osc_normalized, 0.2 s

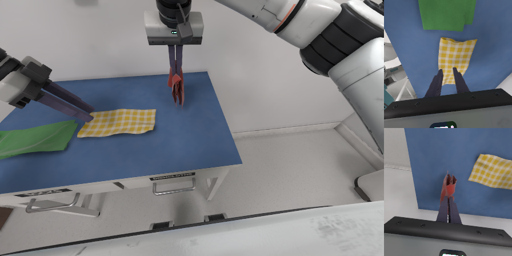R 577 -7 920, 37 5 -93, -3 100 4, 4. L 481 285 849, 9 -41 -91, 97 22 0, 32. Base. Head -7 52. Camera 147 -9 1148, 61 -7 -79, -12 -99 0

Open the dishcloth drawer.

[0.000, 0.000, 0.000, 0.000, 0.000, 0.000, 0.94, 0.000, 0.000, 0.000, 0.000, 0.000, 0.000, 0.50, -0.203, 0.000, 0.001, 0.000, 0.000]
